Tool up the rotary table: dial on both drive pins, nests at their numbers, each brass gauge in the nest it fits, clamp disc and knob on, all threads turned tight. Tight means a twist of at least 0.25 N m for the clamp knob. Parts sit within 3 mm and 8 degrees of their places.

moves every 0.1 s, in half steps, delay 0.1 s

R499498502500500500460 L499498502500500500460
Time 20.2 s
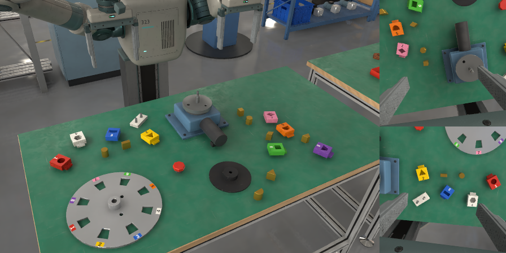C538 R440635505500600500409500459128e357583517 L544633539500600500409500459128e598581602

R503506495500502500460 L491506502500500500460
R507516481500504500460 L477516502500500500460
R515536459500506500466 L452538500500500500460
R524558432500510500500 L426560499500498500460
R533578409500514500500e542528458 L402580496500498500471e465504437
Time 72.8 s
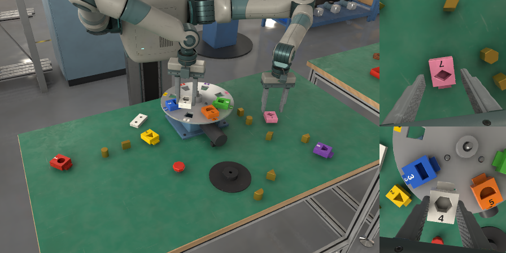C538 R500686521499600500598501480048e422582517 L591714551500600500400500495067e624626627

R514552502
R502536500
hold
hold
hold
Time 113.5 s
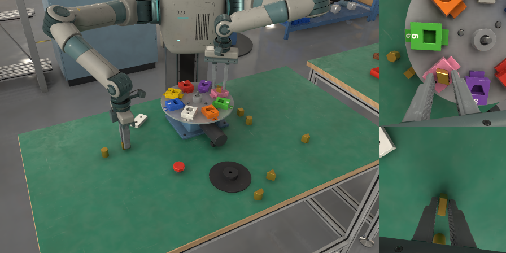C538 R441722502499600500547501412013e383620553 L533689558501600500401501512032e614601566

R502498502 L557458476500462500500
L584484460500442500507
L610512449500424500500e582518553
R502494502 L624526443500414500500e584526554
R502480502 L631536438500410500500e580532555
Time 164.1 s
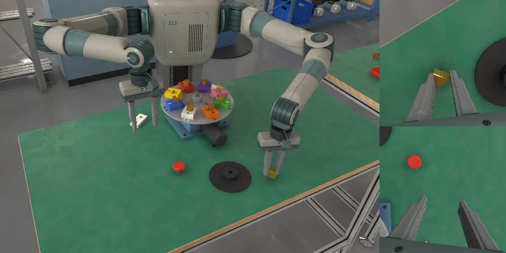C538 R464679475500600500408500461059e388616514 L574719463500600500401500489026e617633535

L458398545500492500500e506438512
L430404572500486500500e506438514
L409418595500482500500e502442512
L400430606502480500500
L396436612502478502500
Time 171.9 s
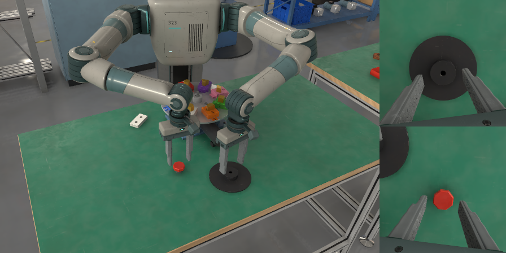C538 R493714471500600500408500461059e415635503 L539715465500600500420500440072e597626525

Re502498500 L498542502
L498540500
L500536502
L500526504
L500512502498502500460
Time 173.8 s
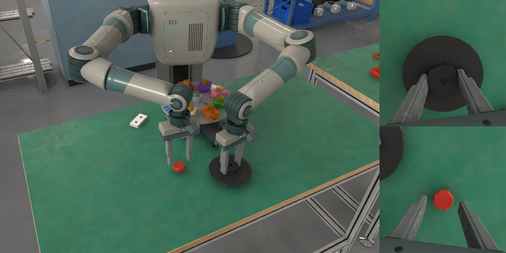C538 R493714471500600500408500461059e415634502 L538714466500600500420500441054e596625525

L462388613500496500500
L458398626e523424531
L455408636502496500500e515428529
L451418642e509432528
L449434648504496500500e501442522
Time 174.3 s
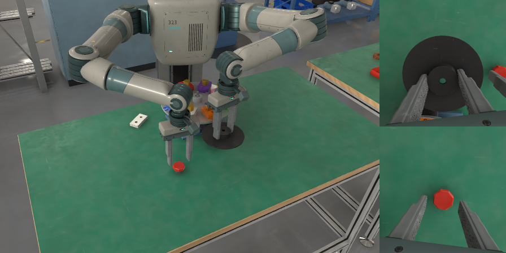C538 R493714471500600500408500461059e415634503 L531691487500600499421500439054e603608531

L447448652502496500500e493446518
L447462656502494500500e484452513
L445474658e474450509
L445482658504496502500e464454503
L447490654504496502500
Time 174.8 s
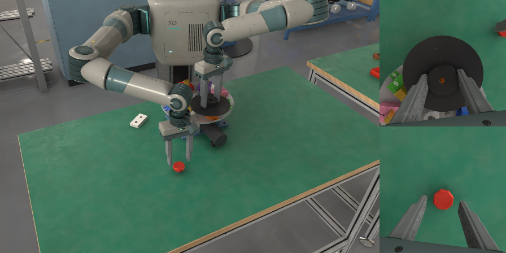C538 R493714471500600500408500461059e415634503 L520681518500600499423500436054e601595536

L455508638502496500500
L462528617502496500500
L473542579
L485548543e471520479
L495536518
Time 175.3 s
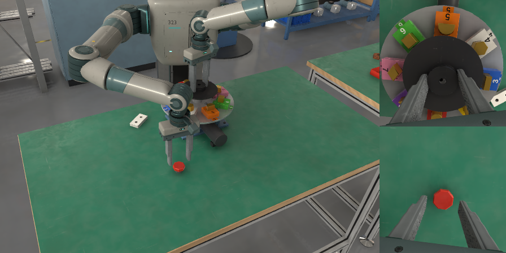C538 R493714471500600500408500461059e415634502 L511683545500600499425500434054e590589534

hold
hold
hold
hold
hold
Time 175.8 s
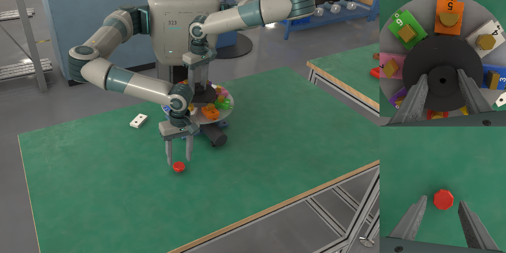C538 R493714471500600500408500461059e415634502 L510688547500600500425500434054e588591532

L500500500
L502504500
L502508500
L502510502
L502512502
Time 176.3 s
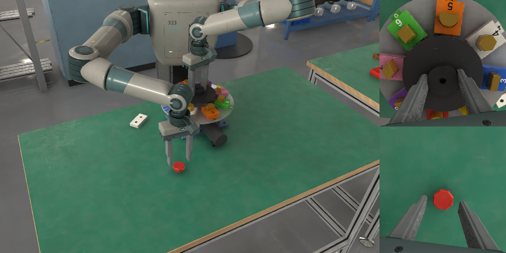C538 R493714471500600500408500461059e415634503 L510689546500600500425500434054e588592532

L500512502
L500512502
L500512502
L500512502
L500512502
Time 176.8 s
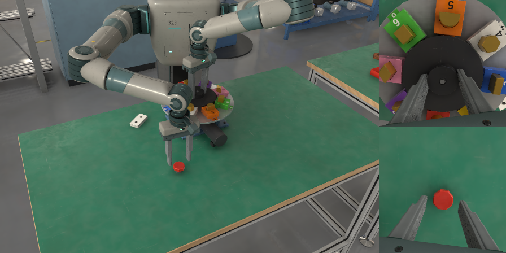C538 R493714471500600500408500461059e415634503 L510692546500600500425500434054e588594531

L500512502
L500512502
L500512502
L500512502
L500508502
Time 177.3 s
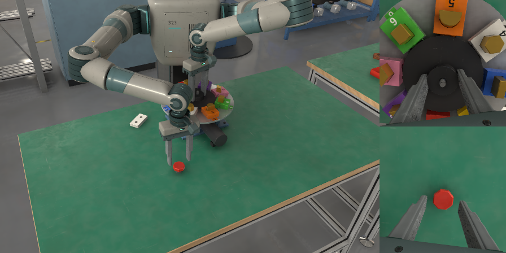C538 R493714471500600500408500461059e415634502 L510695546500600500425500434054e587596529

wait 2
R500514502 L500504502498500500512
R498530502 L500500500
R498544502
R498544502 L500494500
R500532502 L500480502
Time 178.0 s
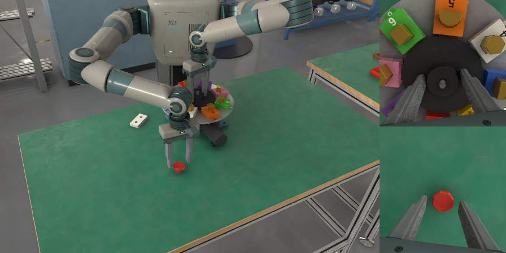C538 R493718471500600500408500461059e415637502 L510696546500600500425500434066e587597529

R500516502498498500460 L500462502e511474516
R500504502500498500460 L508438502e523460527
R500498502500500500460 L522424497e541458537
R500498502500500500490 L556430488e582474547
R502498502500500500490 L593450475e618498558
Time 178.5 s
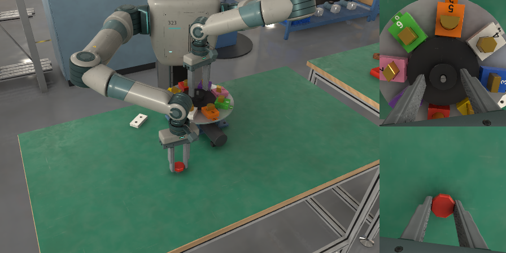C538 R493722471500600500408500461040e416639502 L512687546500600499425500434066e590591533

R502498502500500500490 L627472466e644524569
R502494502 L645490463e655540579
R500478502 L651500461e651546589
R500456504 L651504461
R500424512500498500500 L649504461
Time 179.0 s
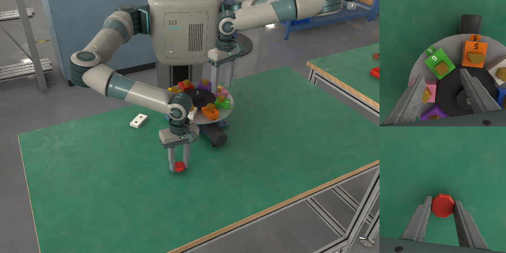C538 R493722471500600500408500461040e416639502 L536681539499600500425499434066e618594548

R503398526500492500500e498440502 L649506461
R512382556500482500500 L641510463
R519382587500472500500 L629516465e575548581
R524390615500464500500 L597524475
R525400629502460500500 L563528484
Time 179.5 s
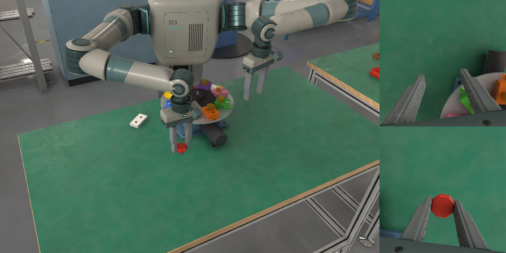C538 R495702478500600499412500453040e414627503 L566683530499600500425499434066e642606569

R527408637502456500500 L532522491
R529418643502454500500e524444505
R531432649502452500500e536446505
R533444655502452502500
R534460659502450502500
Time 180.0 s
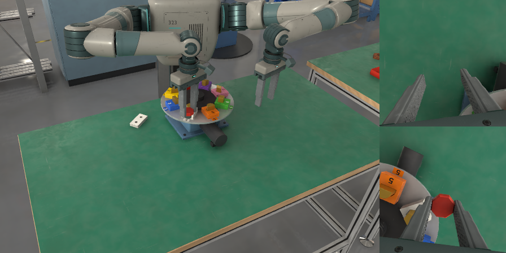C538 R501683506501600499430500428040e416614505 L575687528500600500425500434066e646610574

R534472661502450500500
R531488653502452500500e578480497
R527500639502456500500e580486497
R520516605504468500500e566502496
R512528570504478500500e546514494
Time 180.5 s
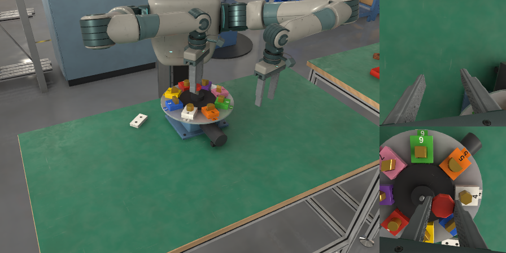C538 R509678538500600499459499409040e431607505 L575687528500600500425500434066e646610573

R505524536e526518495
hold
hold
hold
hold
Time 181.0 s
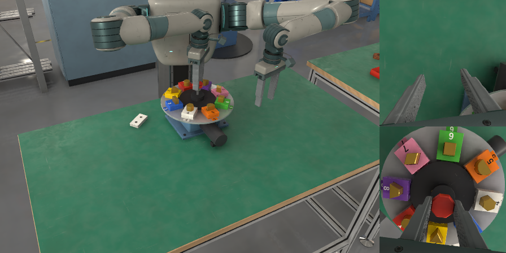C538 R510682547500600500468500405040e437609504 L575687528500600500425500434066e646610573

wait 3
R496500502 L496498500
hold
hold
R496498502
hold
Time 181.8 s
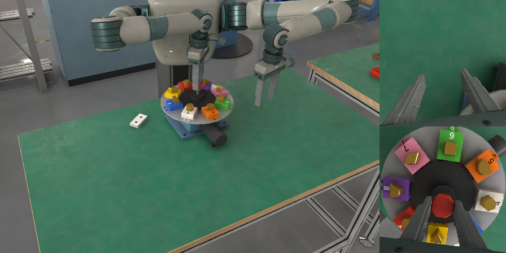C538 R510682547500600500468500405040e437609504 L575687528500600499425500434066e646610573

hold
R498500500
R500504500498500500500
R500508500
R500510502
R498512502
R498512502
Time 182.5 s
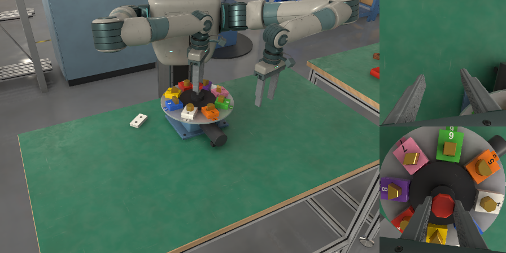C538 R510684547500600500468500405040e438610504 L575687528500600499425500434066e646610573

R498512502
R498512502
R498510502
hold
R498498502
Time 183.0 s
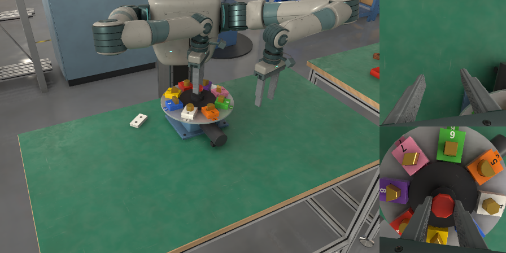C538 R511686547500600500468500405040e438612503 L575687528500600499425500434066e646610573

hold
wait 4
R496498500498526500500
R496498500498556500500
R496498500498592502500
R496498500498616502500e500468508
